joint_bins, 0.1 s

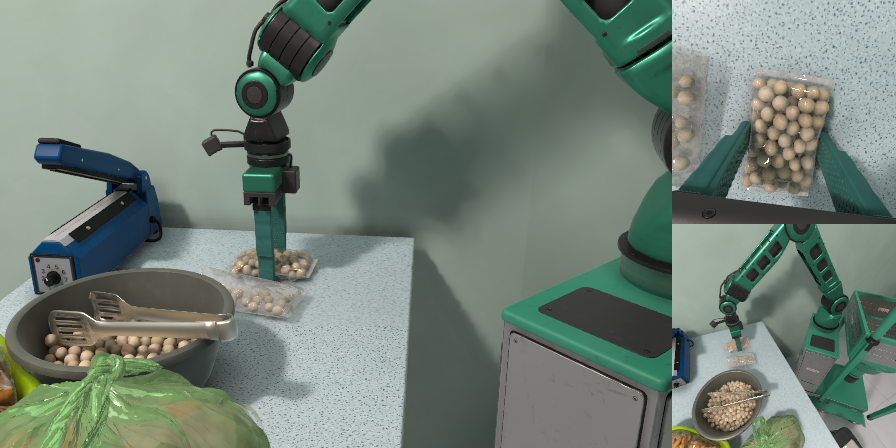R joints -37 38 -1 105 0 37 -9, 739 282 15, 0 0 -100, 70 -71 0, 71. Camera -93 787 439, 75 -57 -35, -61 -79 -1

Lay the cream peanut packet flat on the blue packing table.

128 128 128 128 128 128 128 98
